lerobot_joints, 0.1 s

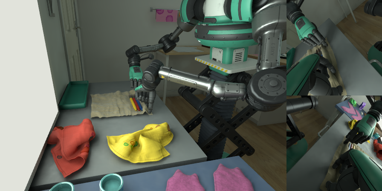R joints 22 47 -37 109 76 -70 -59, 371 -130 740, -1 -1 -100, -5 100 -1, 21, tips 15 21 125, 16 72 126, 6 43 74, -10 41 66, -21 39 60. L joints 26 37 -43 108 66 -69 -48, 374 55 740, -1 0 -100, -1 100 0, 22, tips 15 -21 124, 15 -72 125, 7 -43 74, -10 -40 66, -22 -39 60. Torso joints 238. Base. Camera 562 718 1089, -22 -89 -39, -97 23 2
{"right_j1.pos": 22.0, "right_j2.pos": 46.7, "right_j3.pos": -37.0, "right_j4.pos": 109.1, "right_j5.pos": 76.4, "right_j6.pos": -69.9, "right_j7.pos": -59.2, "right_grip.pos": 22, "right_thumb_x.pos": 14.9, "right_thumb_y.pos": 21.5, "right_thumb_z.pos": 124.5, "right_index_x.pos": 15.5, "right_index_y.pos": 71.9, "right_index_z.pos": 125.8, "right_middle_x.pos": 6.2, "right_middle_y.pos": 43.2, "right_middle_z.pos": 74.1, "right_ring_x.pos": -9.9, "right_ring_y.pos": 40.5, "right_ring_z.pos": 66.3, "right_little_x.pos": -21.4, "right_little_y.pos": 39.1, "right_little_z.pos": 59.9, "left_j1.pos": 25.8, "left_j2.pos": 36.8, "left_j3.pos": -43.1, "left_j4.pos": 108.4, "left_j5.pos": 66.2, "left_j6.pos": -69.2, "left_j7.pos": -48.0, "left_grip.pos": 23, "left_thumb_x.pos": 14.8, "left_thumb_y.pos": -21.2, "left_thumb_z.pos": 124.3, "left_index_x.pos": 15.2, "left_index_y.pos": -72.4, "left_index_z.pos": 125.4, "left_middle_x.pos": 6.6, "left_middle_y.pos": -43.3, "left_middle_z.pos": 73.7, "left_ring_x.pos": -9.6, "left_ring_y.pos": -40.3, "left_ring_z.pos": 65.9, "left_little_x.pos": -21.6, "left_little_y.pos": -39.3, "left_little_z.pos": 59.7, "t1.pos": 238.3, "forward.pos": 0.0, "left.pos": 0.0, "turn_left.pos": 0.0}

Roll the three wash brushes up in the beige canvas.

{"right_j1.pos": 21.6, "right_j2.pos": 46.9, "right_j3.pos": -37.0, "right_j4.pos": 109.4, "right_j5.pos": 76.3, "right_j6.pos": -69.7, "right_j7.pos": -59.1, "right_grip.pos": 22, "right_thumb_x.pos": 15.0, "right_thumb_y.pos": 21.2, "right_thumb_z.pos": 124.6, "right_index_x.pos": 15.4, "right_index_y.pos": 72.1, "right_index_z.pos": 125.8, "right_middle_x.pos": 6.2, "right_middle_y.pos": 44.0, "right_middle_z.pos": 73.7, "right_ring_x.pos": -9.9, "right_ring_y.pos": 40.5, "right_ring_z.pos": 66.4, "right_little_x.pos": -21.2, "right_little_y.pos": 39.1, "right_little_z.pos": 59.9, "left_j1.pos": 25.5, "left_j2.pos": 37.0, "left_j3.pos": -43.0, "left_j4.pos": 108.5, "left_j5.pos": 66.2, "left_j6.pos": -69.0, "left_j7.pos": -48.2, "left_grip.pos": 22, "left_thumb_x.pos": 14.9, "left_thumb_y.pos": -21.0, "left_thumb_z.pos": 124.3, "left_index_x.pos": 15.1, "left_index_y.pos": -71.9, "left_index_z.pos": 125.3, "left_middle_x.pos": 6.6, "left_middle_y.pos": -43.3, "left_middle_z.pos": 73.8, "left_ring_x.pos": -9.6, "left_ring_y.pos": -40.2, "left_ring_z.pos": 66.0, "left_little_x.pos": -21.4, "left_little_y.pos": -39.3, "left_little_z.pos": 59.8, "t1.pos": 238.2, "forward.pos": 0.1, "left.pos": 0.1, "turn_left.pos": 0.0}
